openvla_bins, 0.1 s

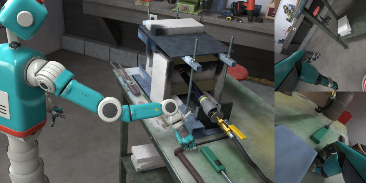R 190 196 1021, 31 76 57, 35 47 -81, 4, tips 11 21 72, 12 40 73, 4 29 49, -6 26 43, -14 26 40. L -357 132 1308, -5 87 48, -44 41 -80, 63, tips 10 8 81, 14 -69 82, 3 -70 83, -8 -70 80, -19 -69 68. Camera 1516, 5 -87 -48

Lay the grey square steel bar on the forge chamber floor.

128 128 128 128 128 128 0 128 129 128 128 127 128 128 128 128 128 128 128 128 128 128 128 128 128 128 128 128 255 128 128 128 128 128 128 128 128 128 128 128 128 128 128 128
